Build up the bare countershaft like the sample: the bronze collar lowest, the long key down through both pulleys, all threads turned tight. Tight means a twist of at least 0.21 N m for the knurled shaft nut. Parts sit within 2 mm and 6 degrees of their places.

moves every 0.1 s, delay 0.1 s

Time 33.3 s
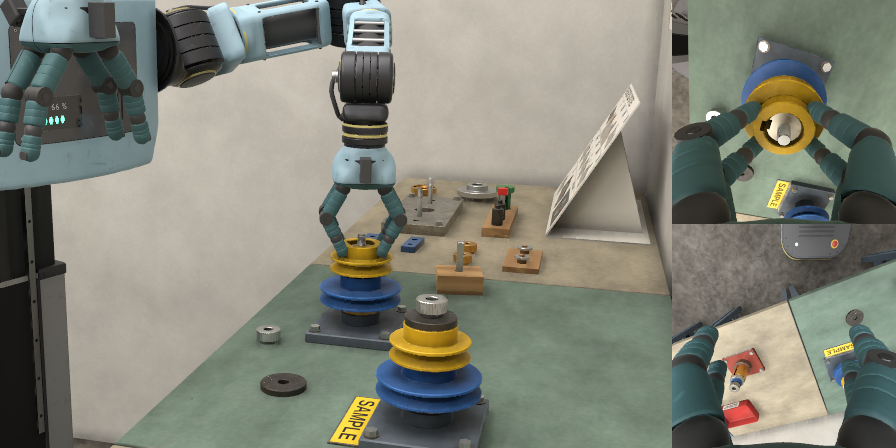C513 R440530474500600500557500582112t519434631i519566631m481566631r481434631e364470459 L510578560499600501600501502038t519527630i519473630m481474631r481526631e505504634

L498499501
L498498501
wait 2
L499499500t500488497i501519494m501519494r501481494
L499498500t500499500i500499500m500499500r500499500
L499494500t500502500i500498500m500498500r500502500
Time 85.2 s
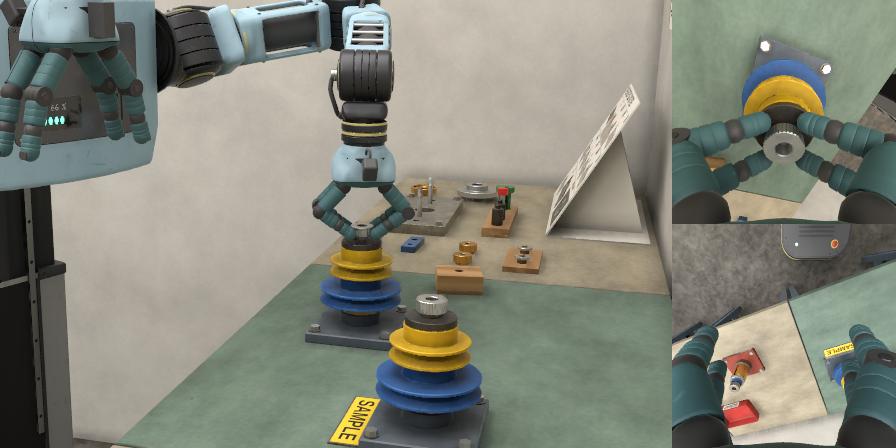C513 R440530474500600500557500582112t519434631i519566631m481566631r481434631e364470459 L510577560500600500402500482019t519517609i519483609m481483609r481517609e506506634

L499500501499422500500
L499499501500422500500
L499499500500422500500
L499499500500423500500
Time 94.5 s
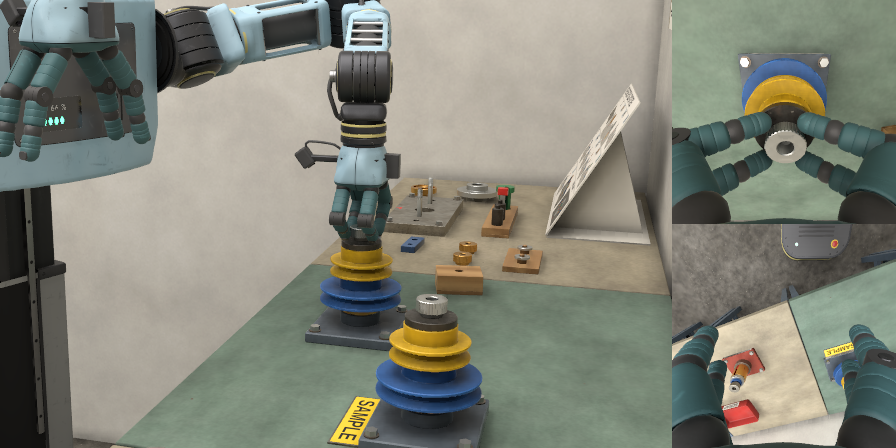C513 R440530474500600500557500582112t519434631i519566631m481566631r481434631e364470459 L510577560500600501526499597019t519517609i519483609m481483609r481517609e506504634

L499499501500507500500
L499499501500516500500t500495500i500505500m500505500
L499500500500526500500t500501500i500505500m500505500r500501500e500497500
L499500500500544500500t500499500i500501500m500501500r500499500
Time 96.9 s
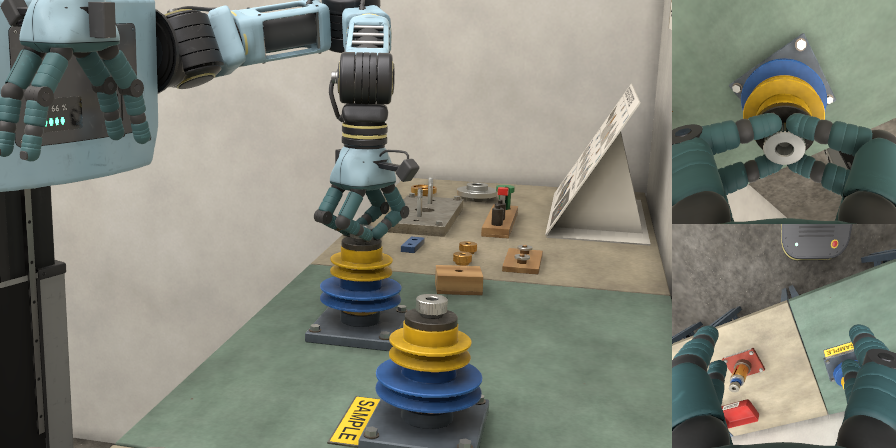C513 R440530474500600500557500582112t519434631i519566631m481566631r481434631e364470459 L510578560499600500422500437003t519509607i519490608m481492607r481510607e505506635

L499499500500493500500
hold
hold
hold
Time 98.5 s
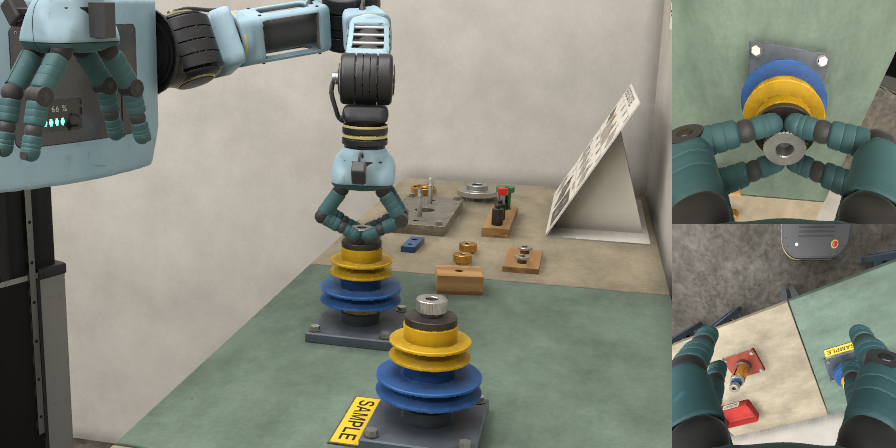C513 R440530474500600500557500582112t519434631i519566631m481566631r481434631e364470459 L510578560499600500401499513001t519508607i519491607m481493607r481509607e505506635

hold
hold
Li500511493m500508494
L498497500t500501502i500503500m500501501r500497500
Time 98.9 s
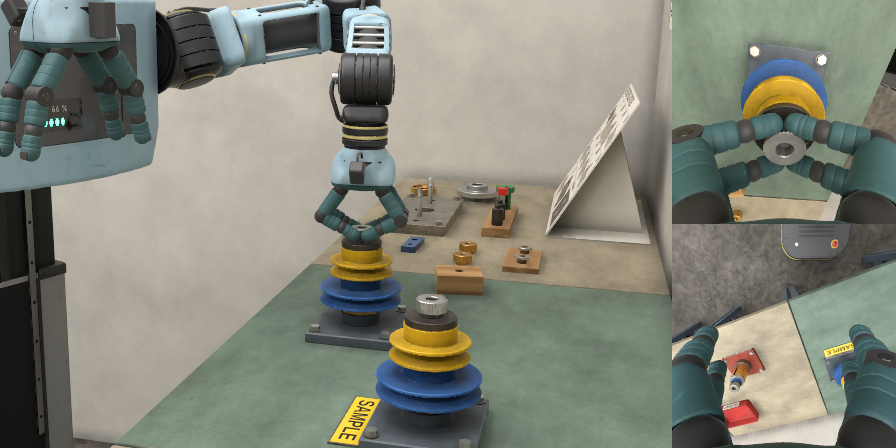C513 R440530474500600500557500582112t519434631i519566631m481566631r481434631e364470459 L510578560499600500401499515001t519508607i519491607m481493607r481509607e505506635

L498493500t500514508i500486509m500484509r500513509
L498488500t500523513i500477510m500475510r500523510
L499479500t500525510i500471510m500469510r500529510
L500470500t500520505i500477506m500476506r500522506
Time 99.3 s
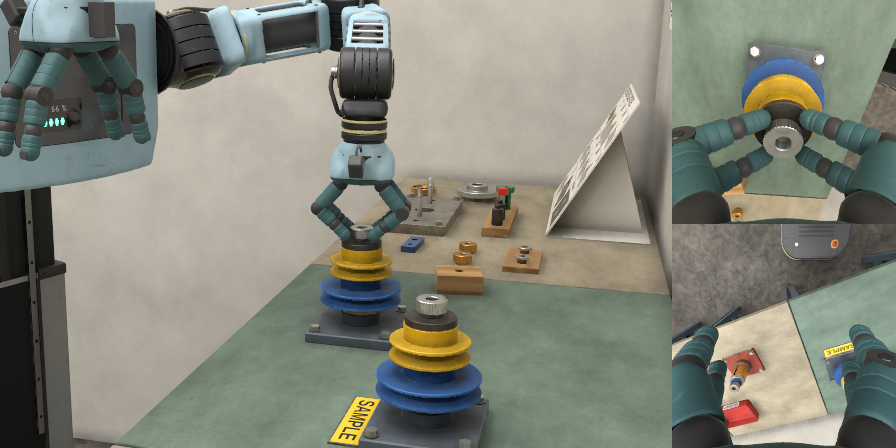C513 R440530474500600500557500582112t519434631i519566631m481566631r481434631e364470459 L509576560499600500401499515031t519524617i519477616m481478616r481523616e505506635

L500458500t500510501i500488503m500488503r500511503
L499450501i500496501
L499450501
L498455501e497486499
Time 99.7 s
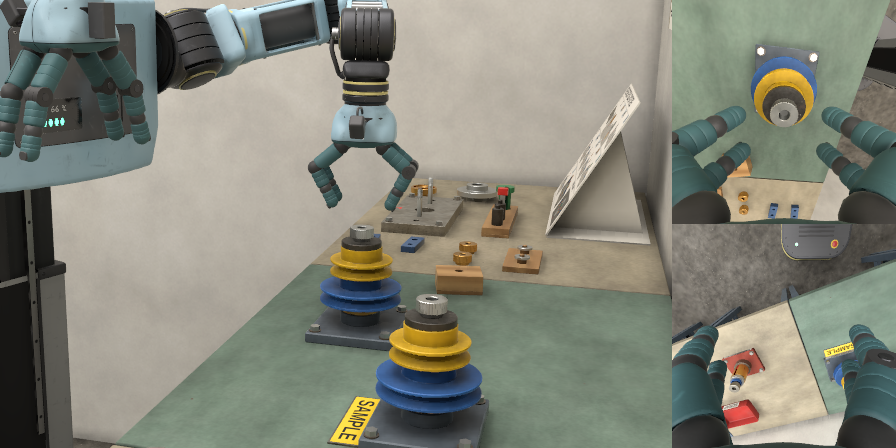C513 R440530474500600500557500582112t519434631i519566631m481566631r481434631e364470459 L510562560499600500401500516061t519538620i519461620m481461620r481538620e504503636

L499466501m500501500e498488497
L499477500e498489499
L499488500e499494498
hold
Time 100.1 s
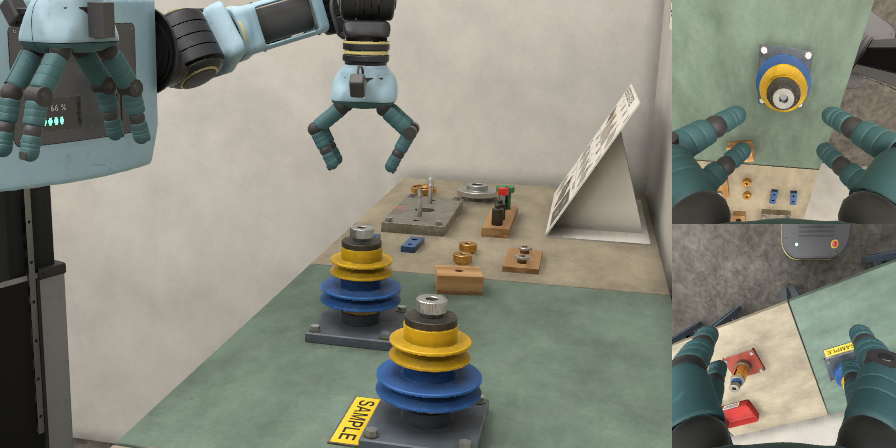C513 R440530474500600500557500582112t519434631i519566631m481566631r481434631e364470459 L510551560499600500401499515061t519538620i519461620m481462620r481538620e503499637

hold
L499499501
hold
hold
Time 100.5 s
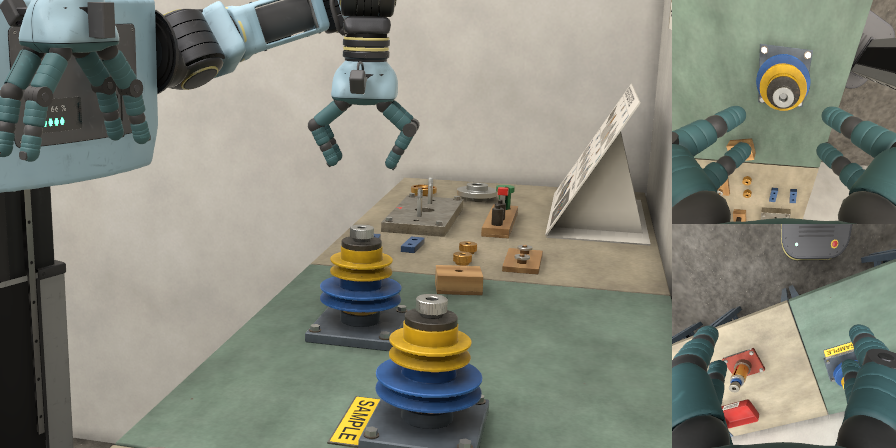C513 R440530474500600500557500582112t519434631i519566631m481566631r481434631e364470459 L510550560499600500401499515061t519538620i519461620m481462620r481538620e503498636

hold
hold
hold
hold
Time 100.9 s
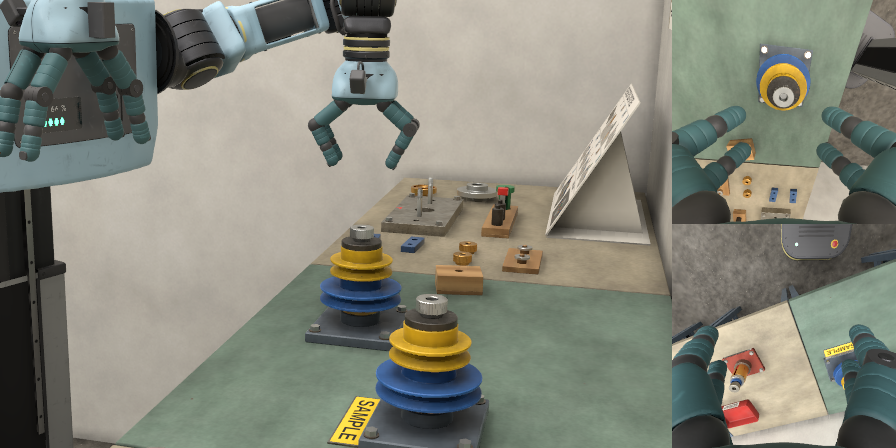C513 R440530474500600500557500582112t519434631i519566631m481566631r481434631e364470459 L510550560499600500401499515061t519538620i519461620m481462620r481538620e503498636

done
